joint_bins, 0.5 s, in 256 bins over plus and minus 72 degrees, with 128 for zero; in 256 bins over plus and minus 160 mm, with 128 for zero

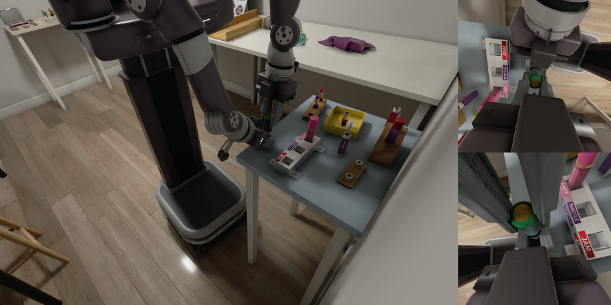R joints -19 55 72 34 87 42 -152, 392 82 20, -3 70 -71, 100 3 -1, 24. L joints -10 32 54 82 43 14 -119, 393 93 94, 0 -17 -99, -100 -4 1, 24. Torso joints 816. Base. Camera 761 -324 490, -59 43 -68, 63 77 -7

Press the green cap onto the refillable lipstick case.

128 129 127 128 128 128 129 1 128 137 135 114 133 127 123 1 128 128 128 128
